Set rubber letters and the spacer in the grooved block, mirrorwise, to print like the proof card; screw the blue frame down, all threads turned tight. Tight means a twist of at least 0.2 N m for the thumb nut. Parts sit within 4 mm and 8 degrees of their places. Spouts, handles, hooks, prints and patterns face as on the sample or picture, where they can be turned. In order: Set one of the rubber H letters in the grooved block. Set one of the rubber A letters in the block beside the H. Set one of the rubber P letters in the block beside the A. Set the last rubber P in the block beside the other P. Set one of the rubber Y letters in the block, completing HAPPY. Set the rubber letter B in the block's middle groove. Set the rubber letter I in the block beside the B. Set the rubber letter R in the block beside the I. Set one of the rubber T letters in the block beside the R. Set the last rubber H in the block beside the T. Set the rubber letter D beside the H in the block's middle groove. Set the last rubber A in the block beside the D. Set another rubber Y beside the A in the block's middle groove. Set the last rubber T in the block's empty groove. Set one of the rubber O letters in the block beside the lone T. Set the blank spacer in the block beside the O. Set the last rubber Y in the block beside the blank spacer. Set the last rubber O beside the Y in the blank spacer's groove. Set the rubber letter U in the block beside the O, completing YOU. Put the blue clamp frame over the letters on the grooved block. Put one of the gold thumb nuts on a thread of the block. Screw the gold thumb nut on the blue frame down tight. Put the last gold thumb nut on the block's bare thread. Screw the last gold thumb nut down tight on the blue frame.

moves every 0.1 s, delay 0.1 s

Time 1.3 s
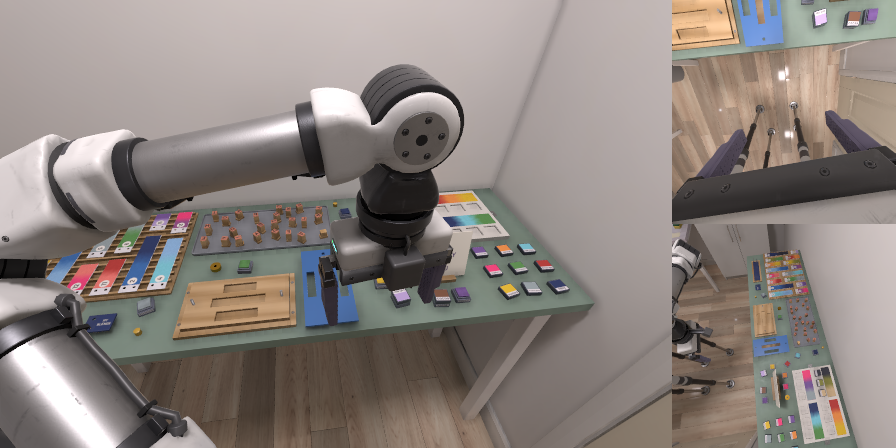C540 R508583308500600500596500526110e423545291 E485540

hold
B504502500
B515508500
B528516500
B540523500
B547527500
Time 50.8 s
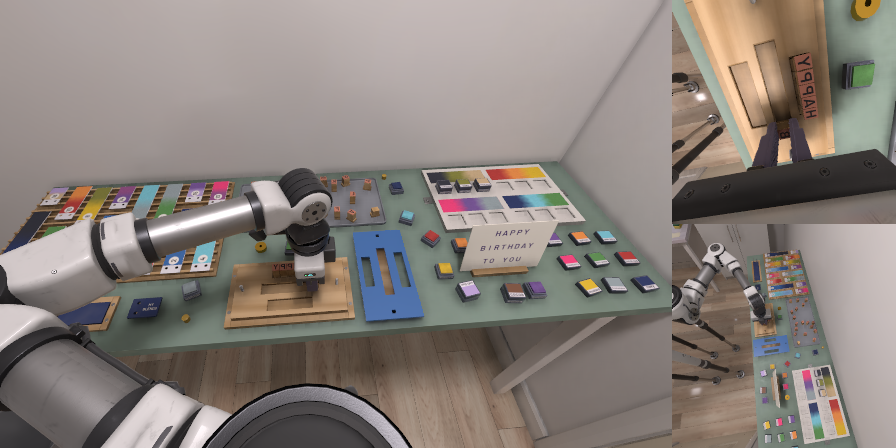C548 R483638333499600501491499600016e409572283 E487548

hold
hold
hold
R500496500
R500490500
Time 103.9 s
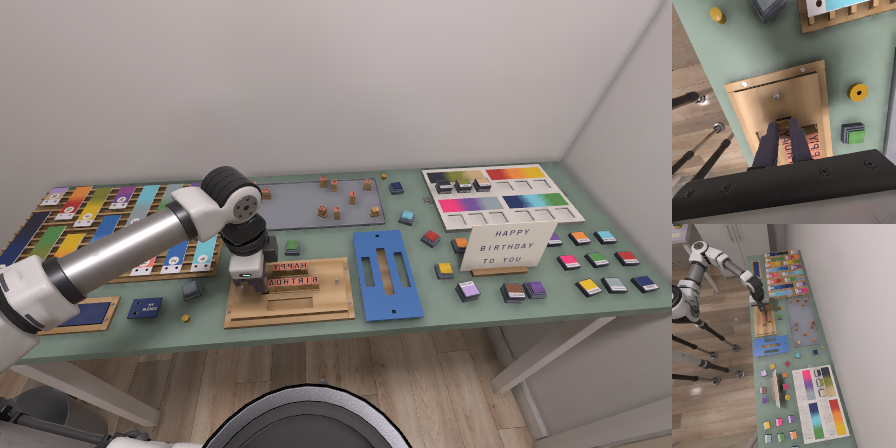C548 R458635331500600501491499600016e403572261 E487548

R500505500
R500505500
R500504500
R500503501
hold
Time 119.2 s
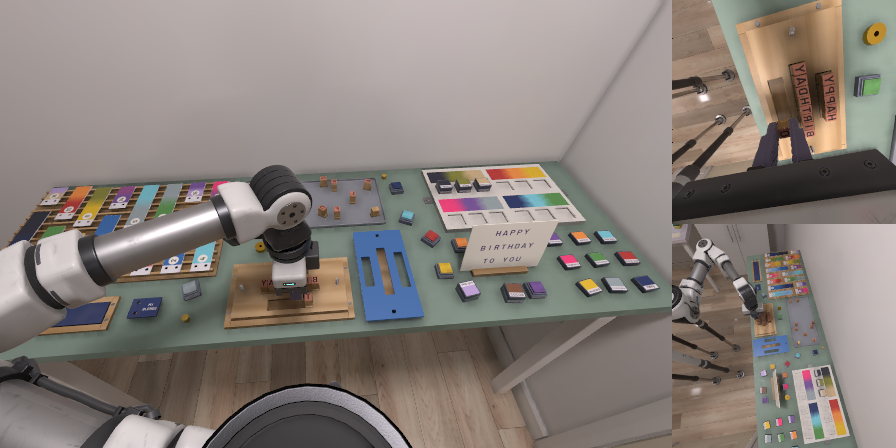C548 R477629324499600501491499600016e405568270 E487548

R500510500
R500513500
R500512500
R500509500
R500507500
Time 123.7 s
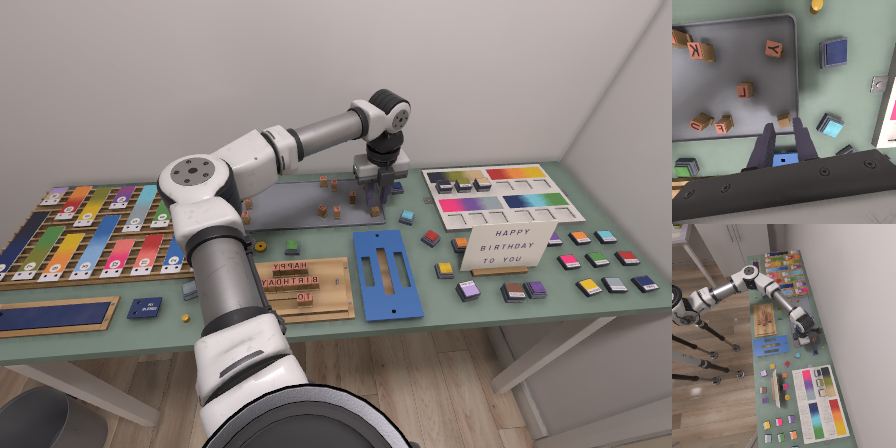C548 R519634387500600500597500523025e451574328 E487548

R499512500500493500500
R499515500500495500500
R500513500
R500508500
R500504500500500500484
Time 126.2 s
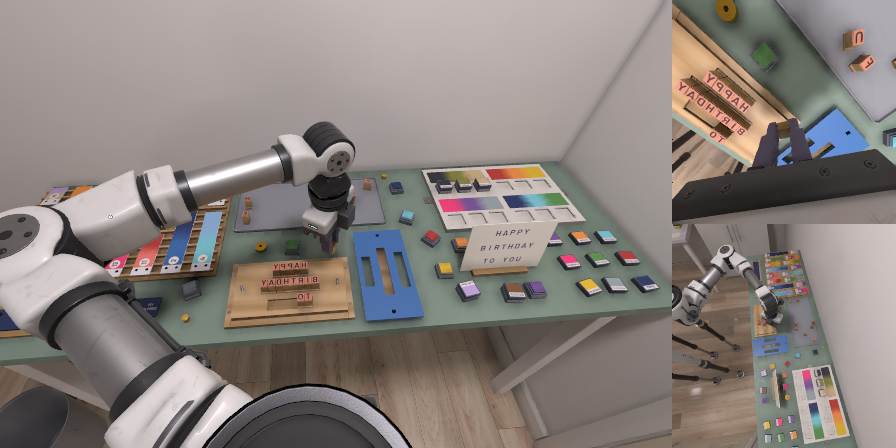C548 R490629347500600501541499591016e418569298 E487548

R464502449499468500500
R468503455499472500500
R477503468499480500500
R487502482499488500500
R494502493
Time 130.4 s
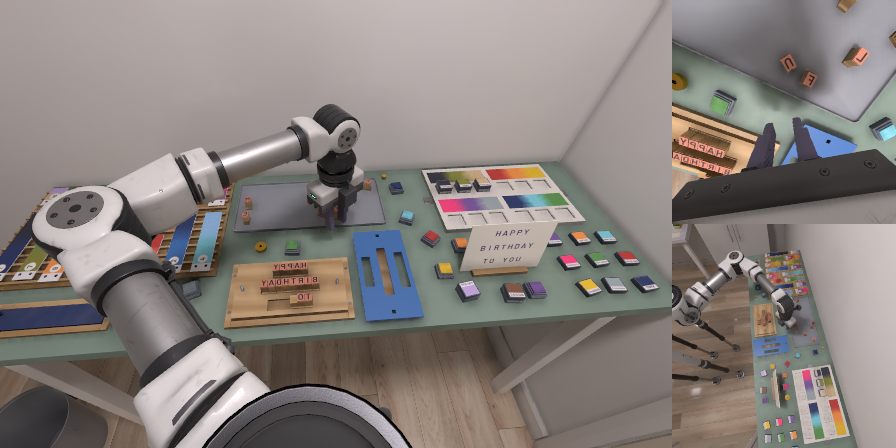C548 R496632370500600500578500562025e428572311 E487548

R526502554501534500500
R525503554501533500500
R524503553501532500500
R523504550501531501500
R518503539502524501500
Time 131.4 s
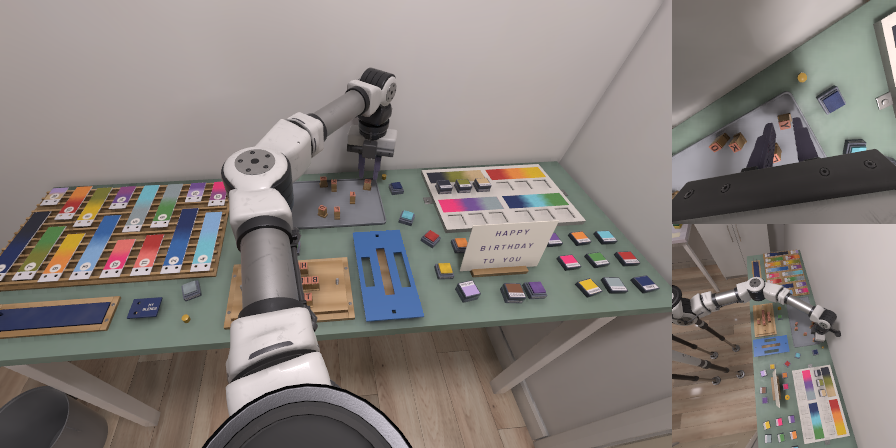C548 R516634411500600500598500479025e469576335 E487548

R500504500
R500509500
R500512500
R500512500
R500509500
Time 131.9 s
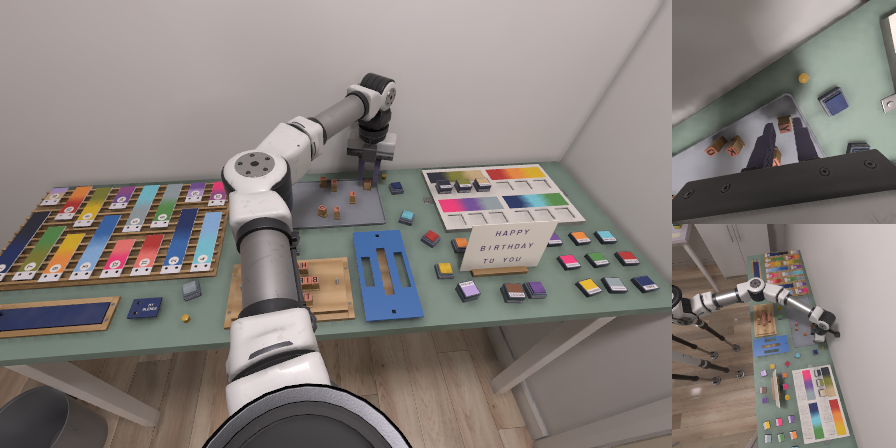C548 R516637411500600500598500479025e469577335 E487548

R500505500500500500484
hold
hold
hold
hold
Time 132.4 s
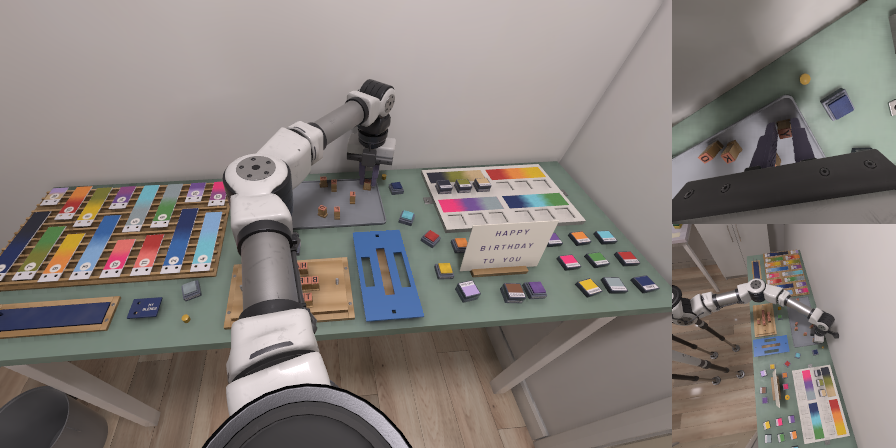C548 R516640411500600500598500479017e469579335 E487548

hold
R500499500
R500490500
R500481500
R499477499
R498479496
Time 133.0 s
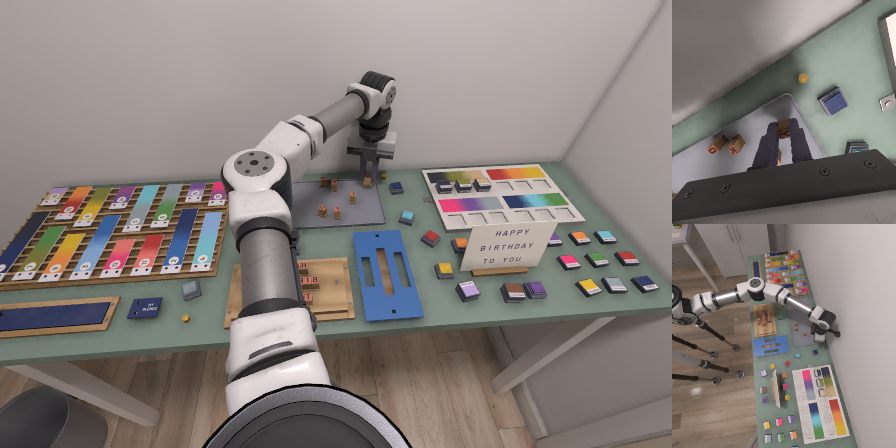C548 R515634411500600500598500479016e469577335 E487548

R495486490500496500500
R491494483500490500500
R484498470500481500500
R477498457500473499500
R473497449499469499500
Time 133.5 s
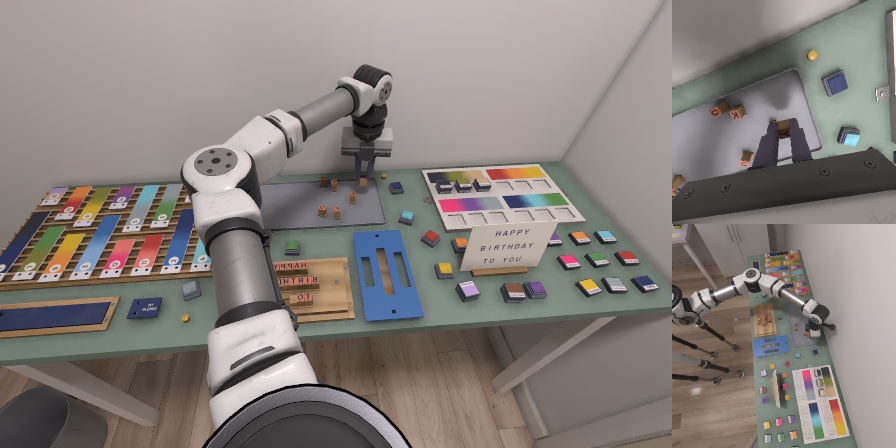C548 R510629401500600501600500500016e458573331 E487548

R472497446499467499500e449499469
R472498446499467500500
R471499445499467499500
R471500445499466499500
R471500445498466500500
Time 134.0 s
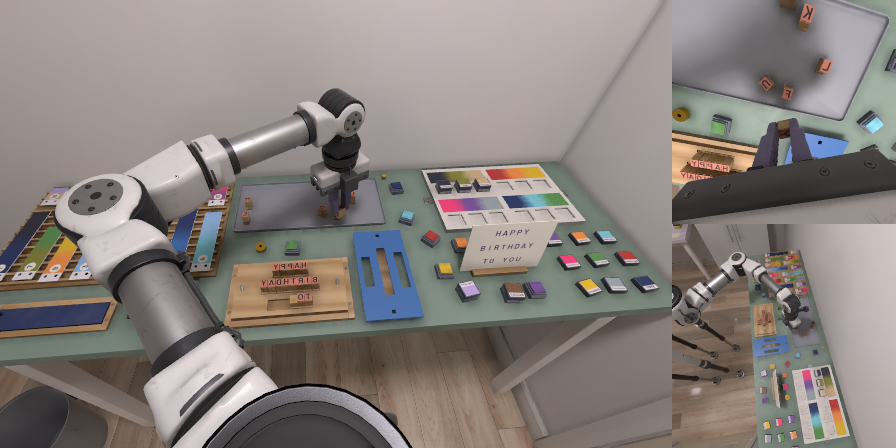C548 R495628372500600502582499557016e431571313 E487548

R472500446498467500500
R472500446499467500500
R472501446499466500500
R472501447499467499500
R472502448499468499500
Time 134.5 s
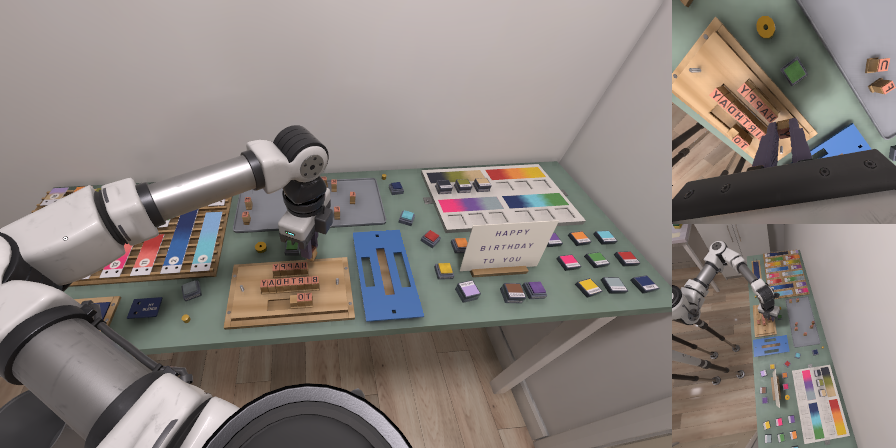C548 R480628343499600501533499594016e412568289 E487548

R474503452499470500500
R481502464500477500500e489501457
R488502477500485500500
R494501489499493500500
hold
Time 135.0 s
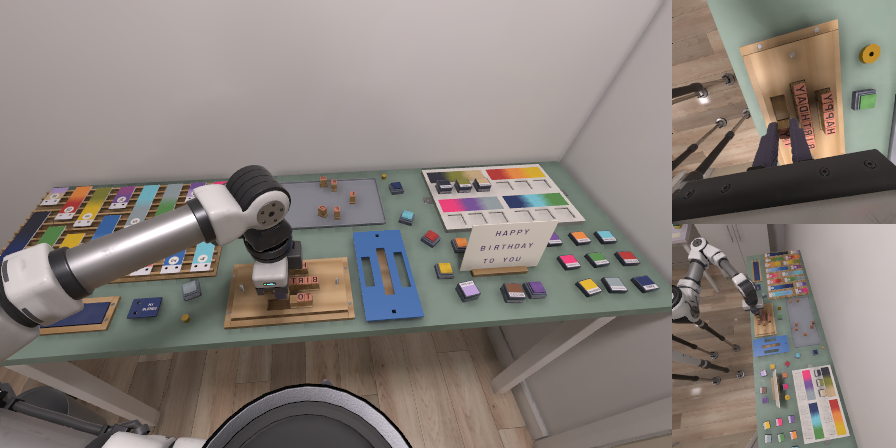C548 R470629323500600501491499600016e404568263 E487548

hold
hold
R500506500
R500511500
R500513501
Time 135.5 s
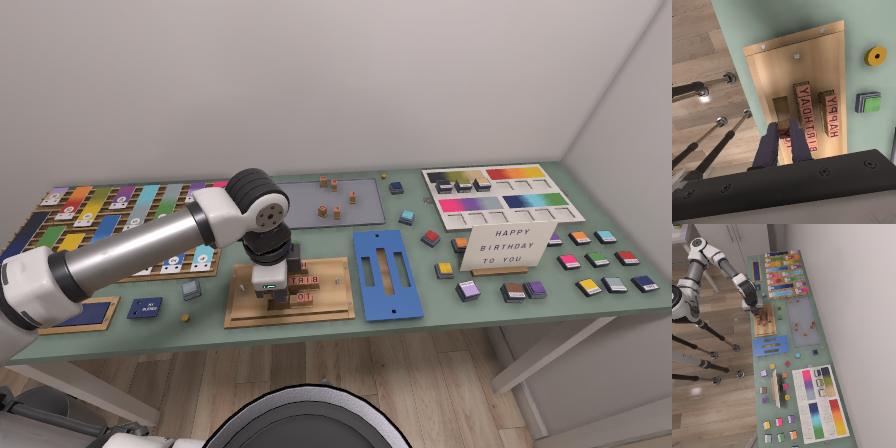C548 R470631323500600500491500600016e403568262 E487548

R500512500
R500509500
R500507500
R501506501
R501505500
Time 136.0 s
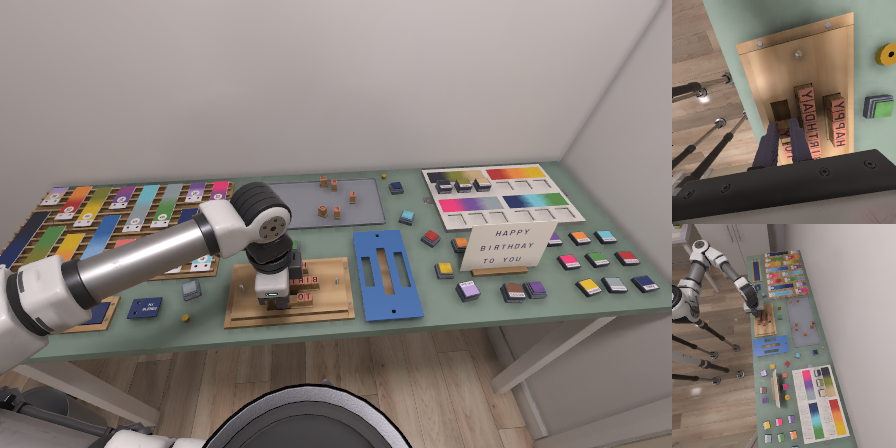C548 R470636323500600500491500600016e403570263 E487548

R501504500
R501505500
hold
R500501500
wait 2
R500501500500500500510
R500501500500500500509
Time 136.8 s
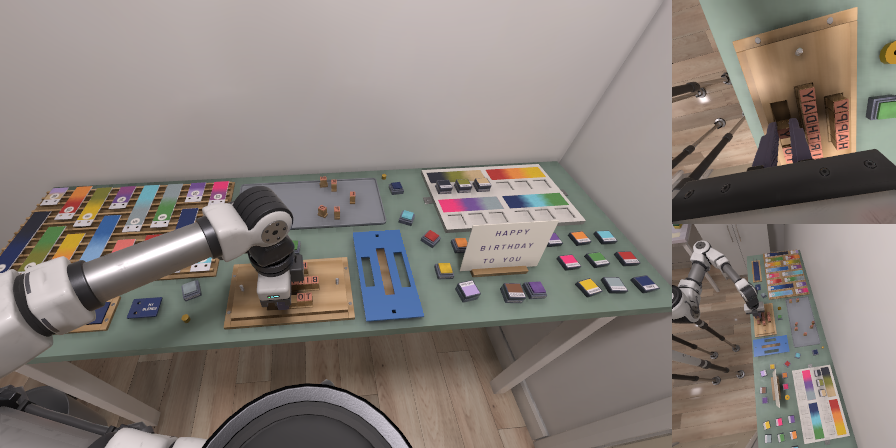C548 R470637323500600500491500600016e403571264 E487548

hold
hold
R500496500
R500490500
R500486501
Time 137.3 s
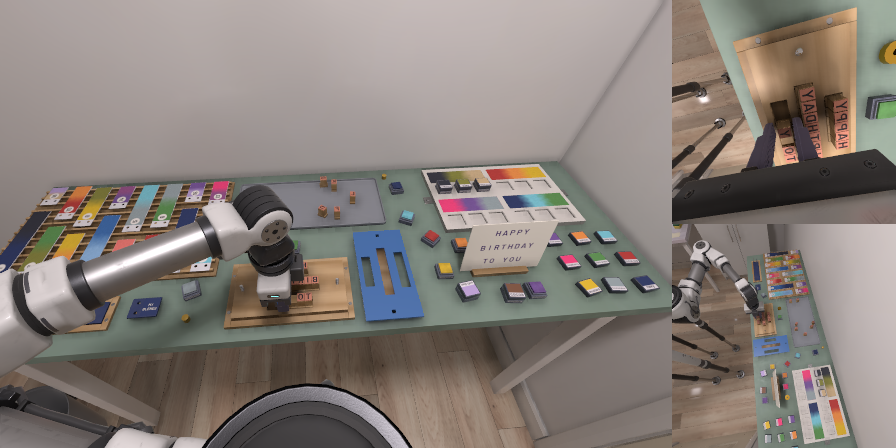C548 R470637323500600500491500600025e403571264 E487548

R501485502
R501489508500502500500
R502495515500507500500
R505498528500514500500
R508499545500522500500
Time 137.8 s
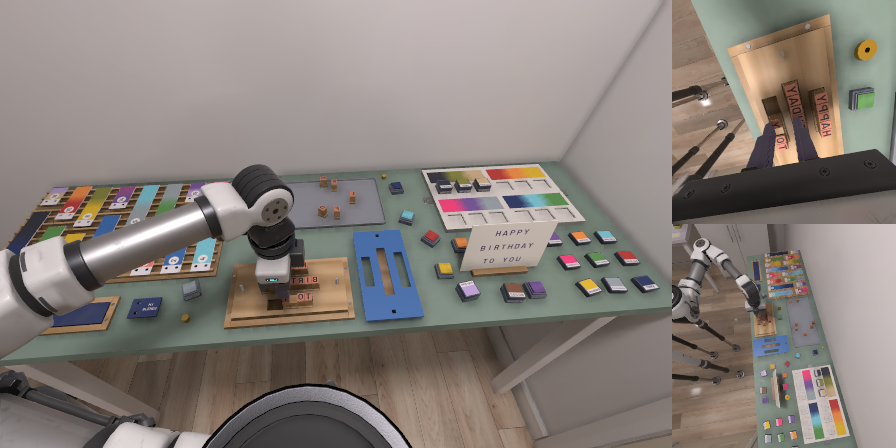C548 R471631328500600500499500600025e404568266 E487548

R510500557500528500500
R511501562501531500500
R512501564501532500500
R512501564501532500500
R511502565501532501500
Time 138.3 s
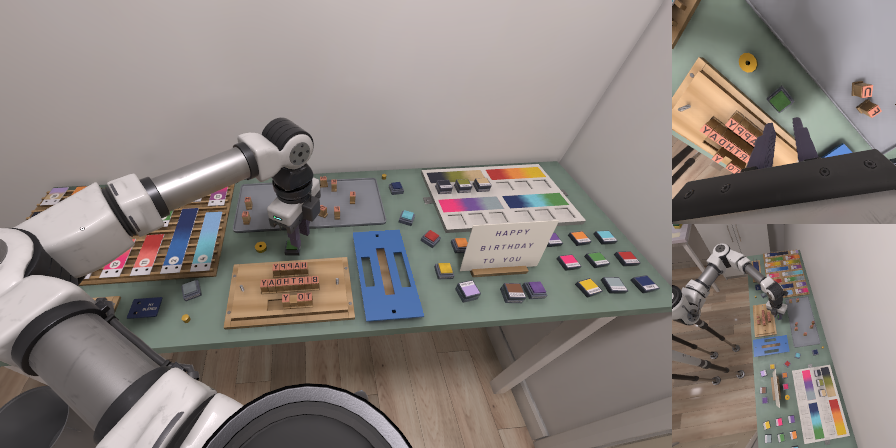C548 R476631359500600500550500586025e414570291 E487548

R511503565501532501500
R511503565501532500500
R511503565501532500500
R511503564501531501500
R511503562501530501500
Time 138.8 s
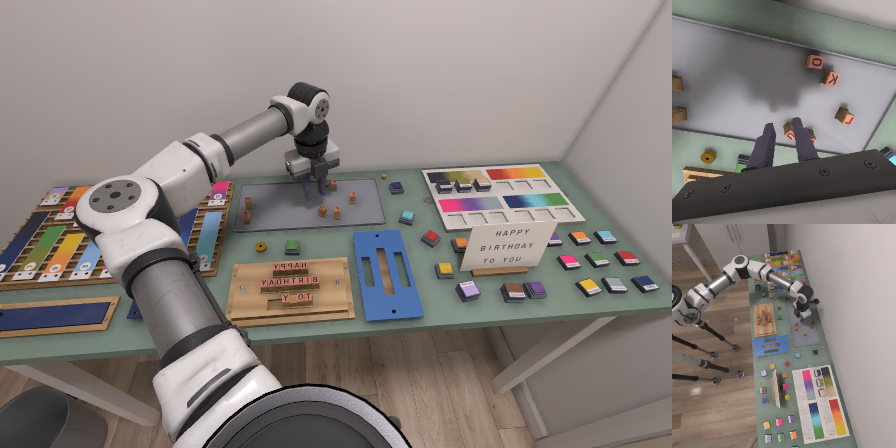C548 R482633394500600499590500543025e433573316 E487548

R508503551501525500500
R505503535502518500500
R502502520502510501500
R500501509501504501500
hold
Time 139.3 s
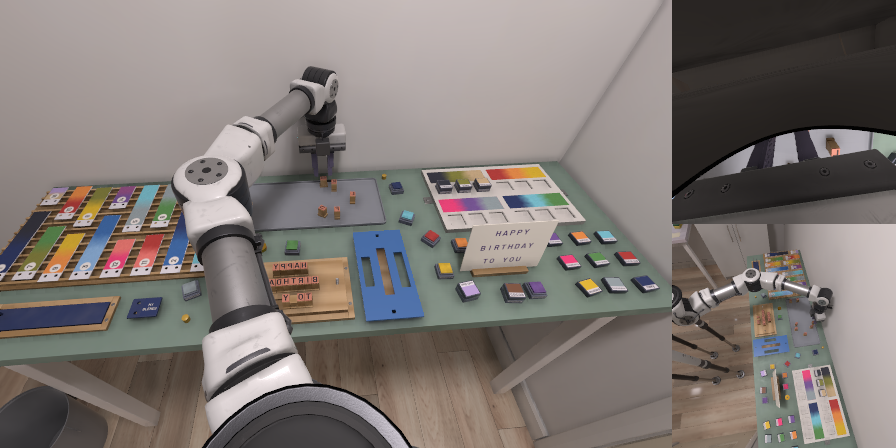C548 R486634414500600500599500510025e454576329 E487548

hold
hold
R499504499500498500500
R498509498500497500500
R499512499
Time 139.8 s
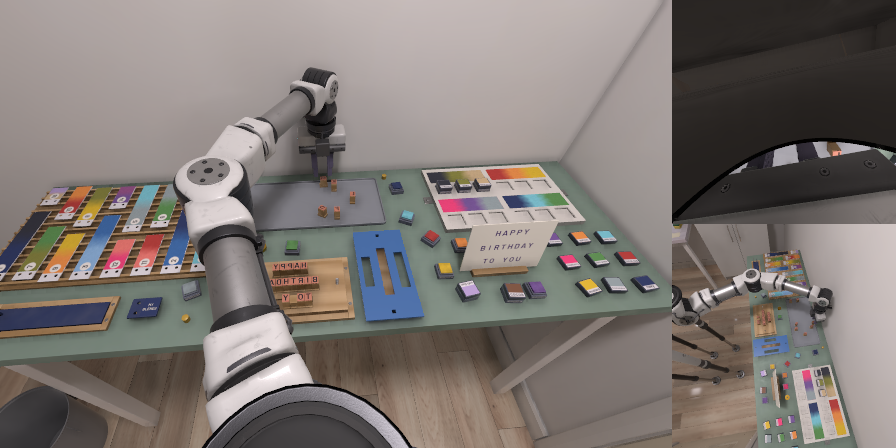C548 R485635414500600500599500512025e455576330 E487548

R499511500
R500508500
R500505500500500500484
hold
hold
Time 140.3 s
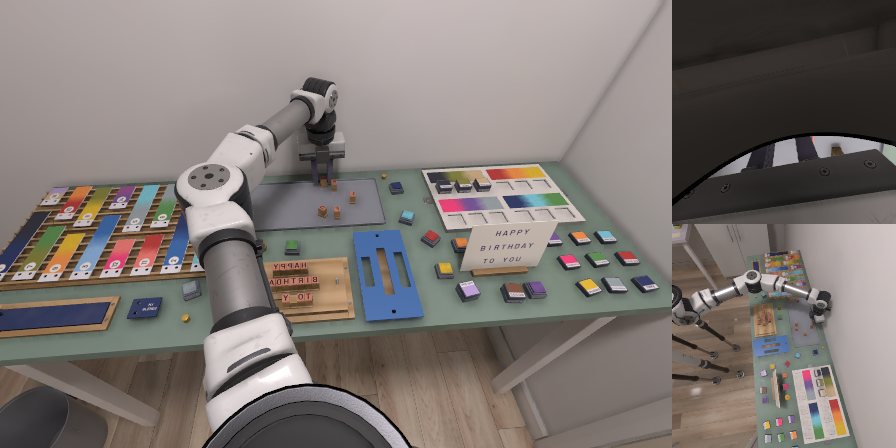C548 R485640414500600500599500513025e454578329 E487548

hold
hold
hold
R500498500500500500493
R500490500
R500481500
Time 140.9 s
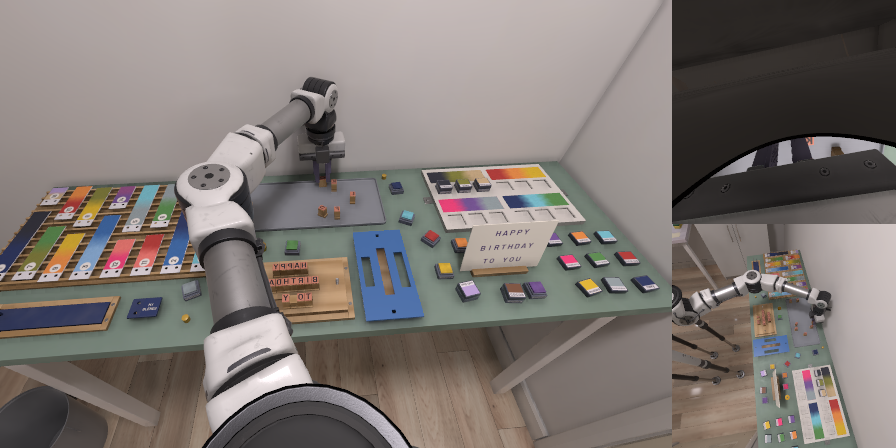C548 R485639414500600500599500513016e454578329 E487548

R499477498
R499479496500499500500
R498486489500495500500
R496494479500490500500
R492497463500483499500
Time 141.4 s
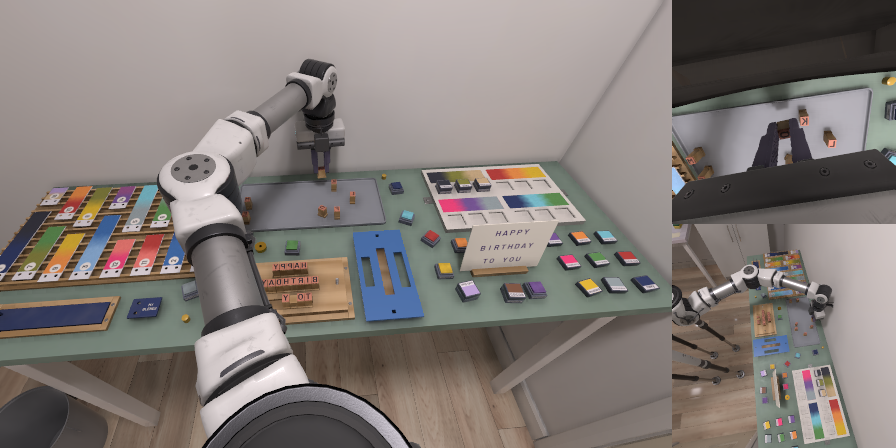C548 R485629410500600500598500518016e452573328 E487548

R489497449500475499500
R487497439499471499500e451497462
R486498436499469499500e455499460
R486499435499469499500
R486499435499469499500
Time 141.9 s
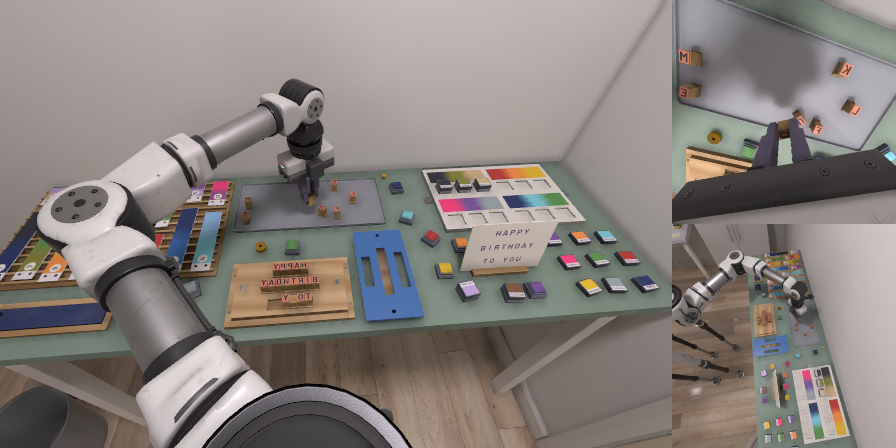C548 R478628381500600502578499562016e428571310 E487548

R486500435498468499500
R487501435498468500500
R487501435499468500500
R486501436499469499500
R486502438499470499500
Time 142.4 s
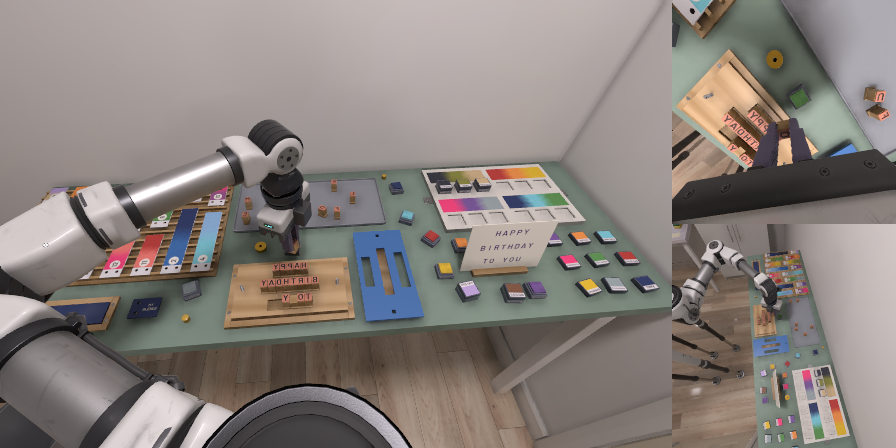C548 R471628346499600502531499595016e410568284 E487548

R488503443499472500500
R491503457499478500500
R494502472499486500500e495502473
R497501487499493500500
hold
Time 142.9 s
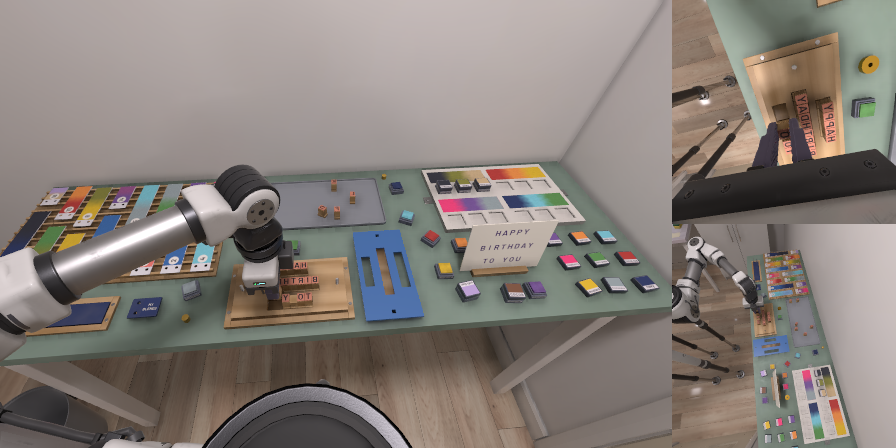C548 R466629323499600501492499600016e403566260 E487548

R500500500
hold
R500501500
R499506500
R499510500
R500512500
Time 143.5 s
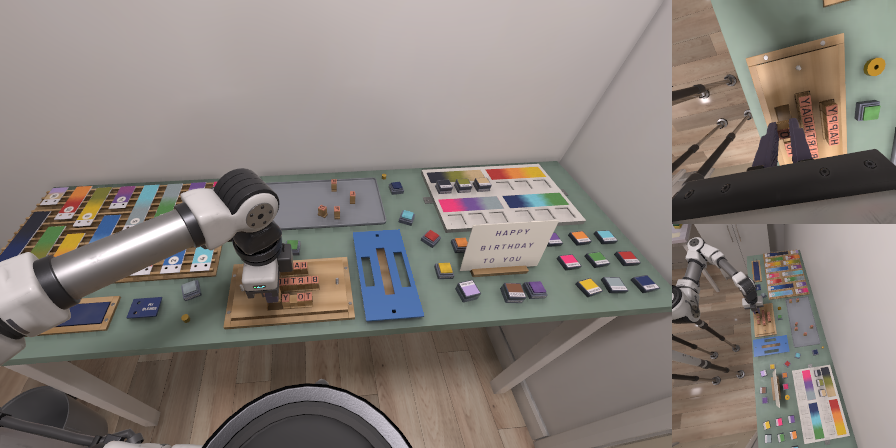C548 R466631323499600500491500600016e403567259 E487548

R500512500
R500510500
R500507500
R501505500
R501505500
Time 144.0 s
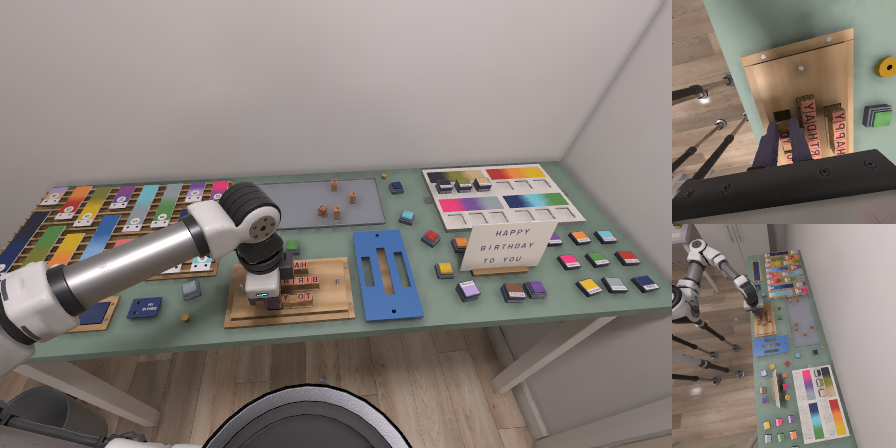C548 R466636323499600500491500600016e403570260 E487548

R501505500
R501504501
R501502500
hold
hold
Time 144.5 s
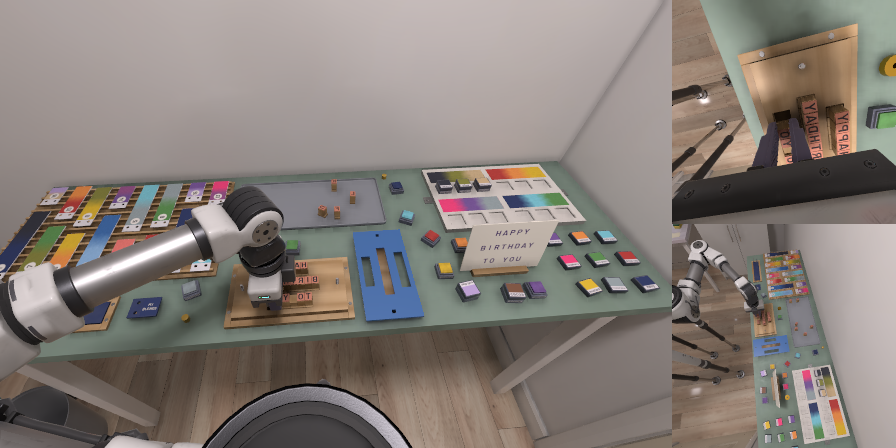C548 R466637323499600500491500600016e403571260 E487548

hold
R500501500500500500510
R500501500500500500509
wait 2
R500496500
R500489500
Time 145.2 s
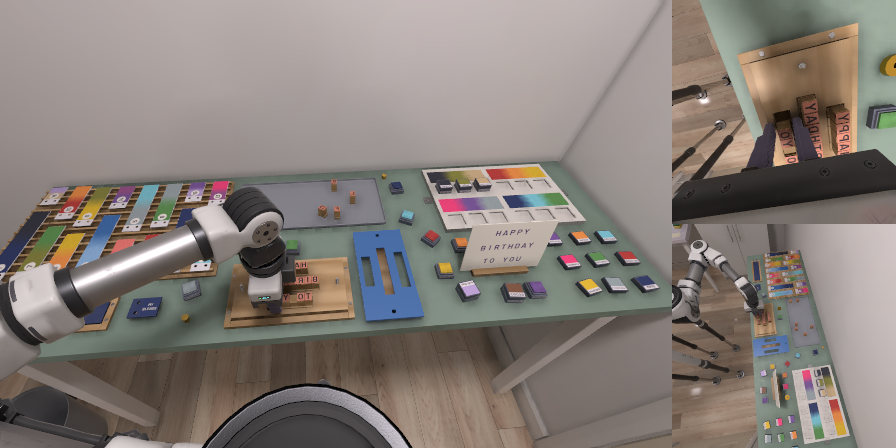C548 R466638323499600500491500600025e403571260 E487548

R500485501
R501486503
R503490507500504500500
R504495512500511500500
R507498523500523500500
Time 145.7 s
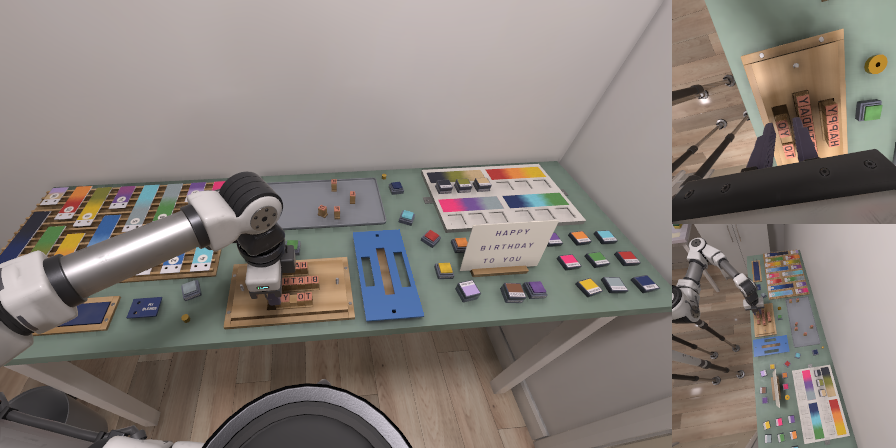C548 R467631324499600501493499600025e403568262 E487548

R511499537500536500500
R515500546500546500500
R517501550500550500500
R517502552501552500500
R517502553501552500500
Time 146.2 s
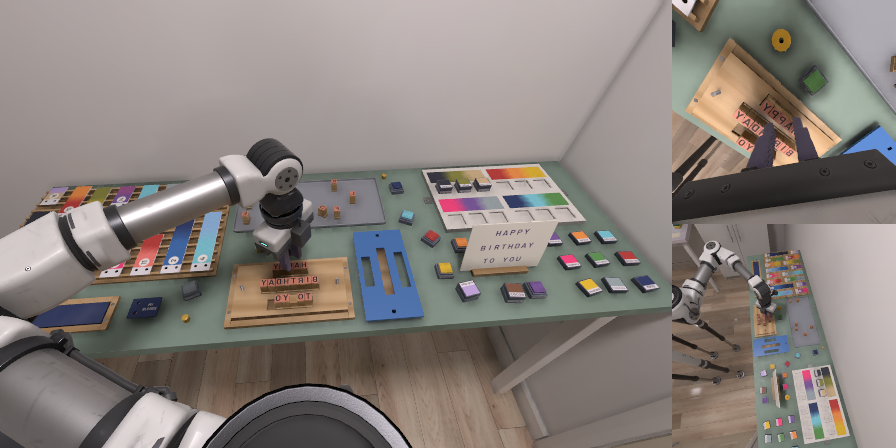C548 R473631344500600500558500581025e409570282 E487548

R517502552500552500500
R517503552500553500500
R516504552501552500500
R515504550501549500500
R513504542501541500500
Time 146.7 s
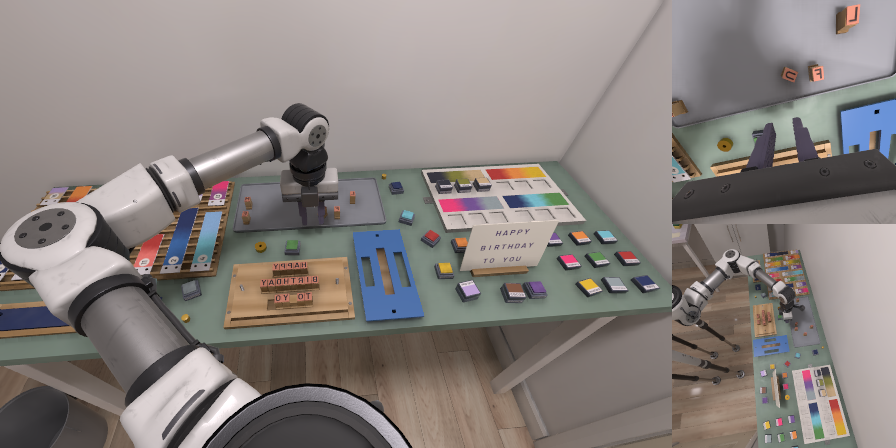C548 R482632372500600499600500497025e423573305 E487548

R509504529501529500500
R504502516502517501500
hold
R500500502501501500500
hold
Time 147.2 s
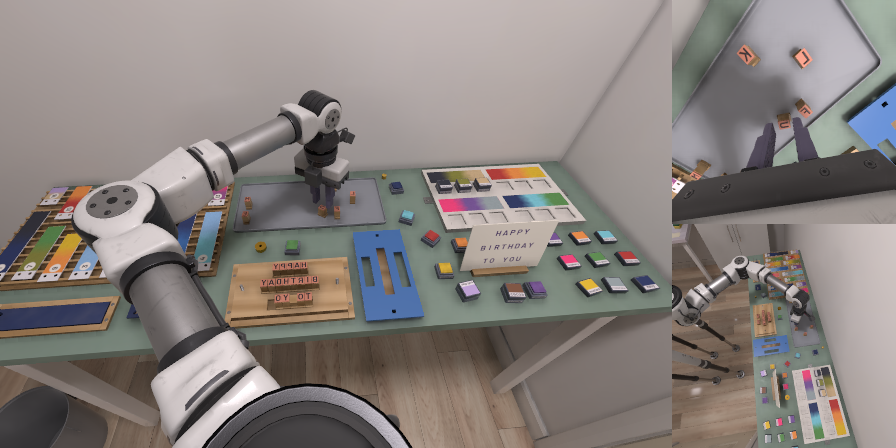C548 R487634386500600500588500452025e432575315 E487548

R500500500
R500502500500500500500
R500506501500501500500
R500511501500502500500
R500512500
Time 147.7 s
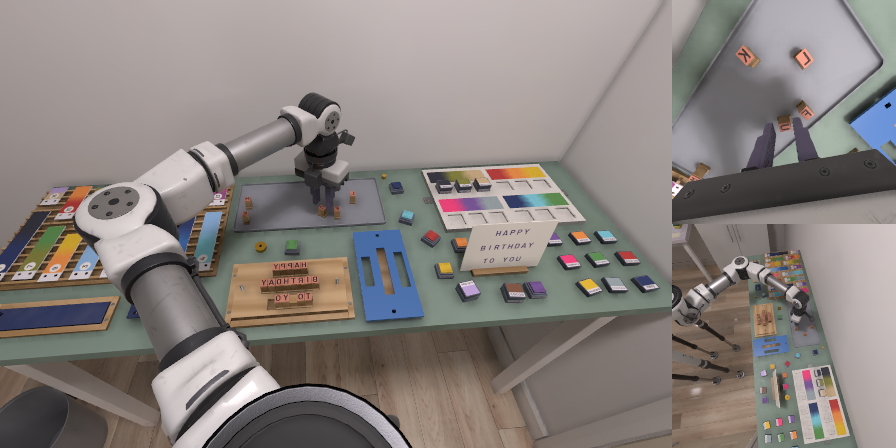C548 R487636386500600500587500451025e432576315 E487548

R500510500
R500506500
R500503500500500500484
hold
hold
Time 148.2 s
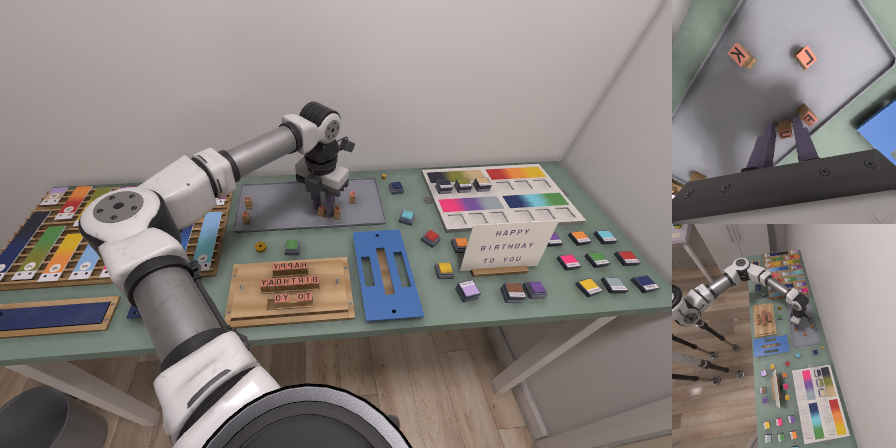C548 R487639386500600500587500450025e432578315 E487548

hold
hold
hold
R500495500500500500493
R500485500
R499478499
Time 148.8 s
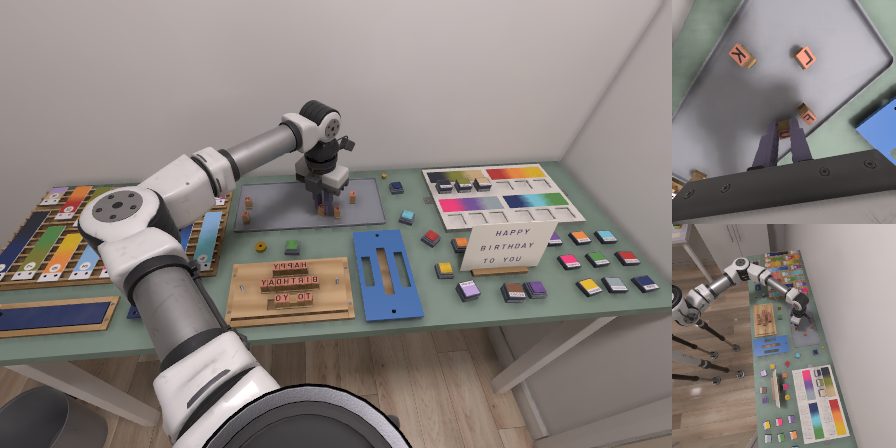C548 R487638386500600500587500450016e432577315 E487548

R499477498
R498482494500496500500
R495490488499489500500
R491495477499477500500
R486497463500463499500e475499474
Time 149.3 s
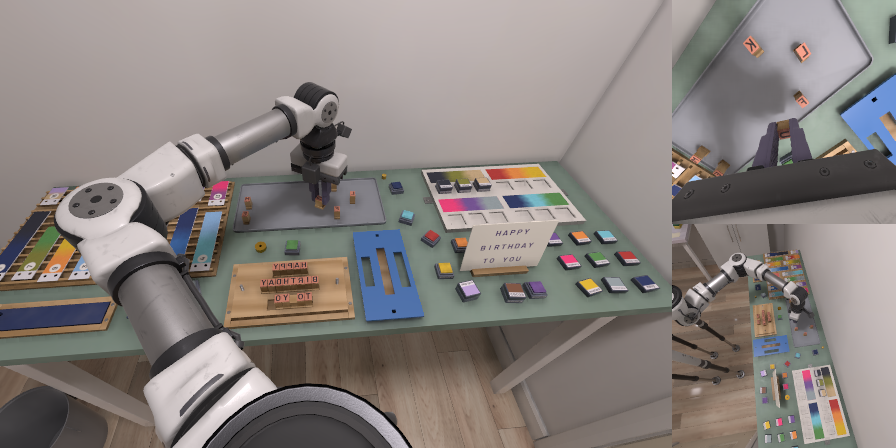C548 R485629382500600500592500461016e430572313 E487548

R482497453500454499500e468499463
R480497448499450499500
R480498447499448500500
R480499447499447500500
R480500447499447499500
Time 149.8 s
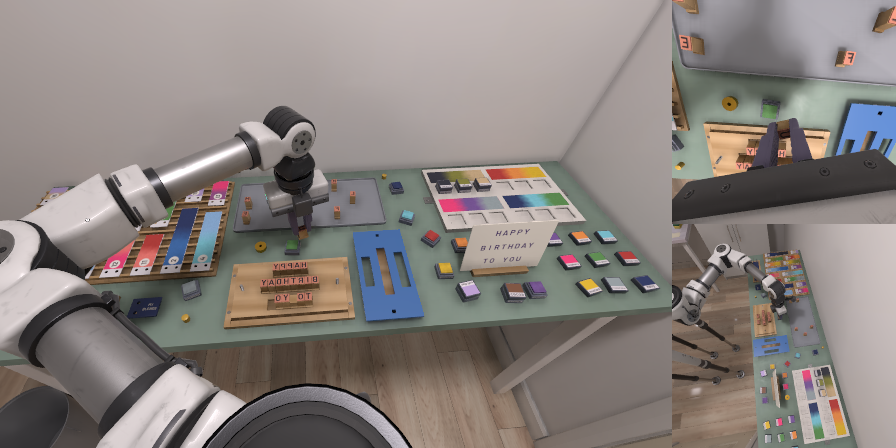C548 R475627356500600501588500547016e415570293 E487548

R479501447499447499500
R480502447499448500500
R481503449499450500500e486495446
R484503458499458500500e490498453
R489503471499471500500
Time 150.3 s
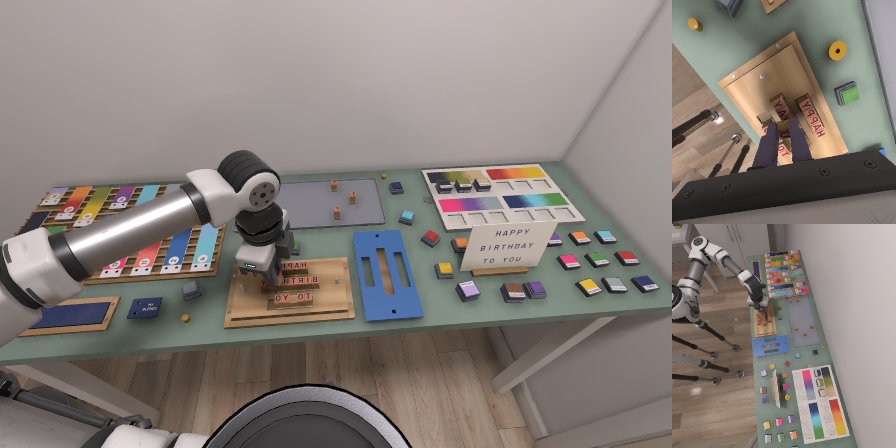C548 R465629328500600501513499599016e404566265 E487548

R494502484500483500500
R498501494500493500500
R499500499
hold
hold
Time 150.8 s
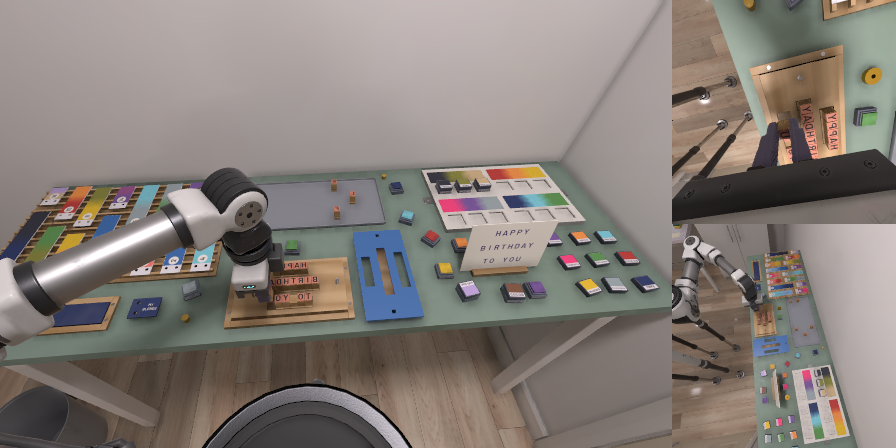C548 R463629322499600501491499600016e403565255 E487548

R500505500
R500510500
R500513500
R500512500
R501509500
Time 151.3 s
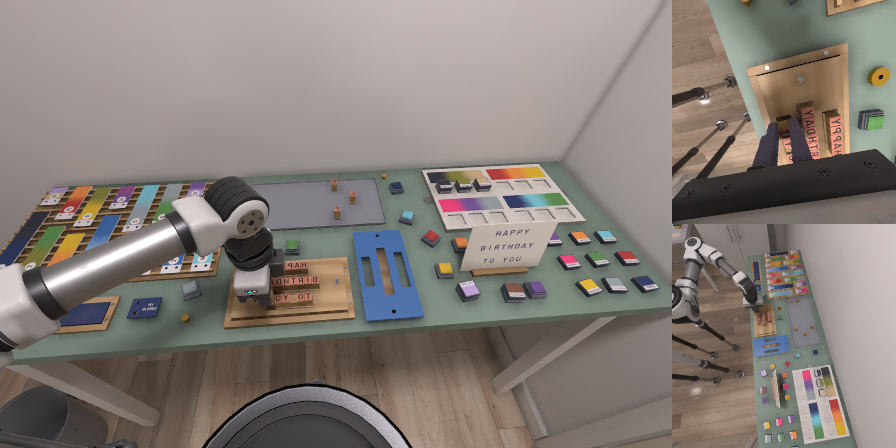C548 R462633322499600501491499600016e403567256 E487548

R501507500
R500506500
R500505500
R500504501
R500504500
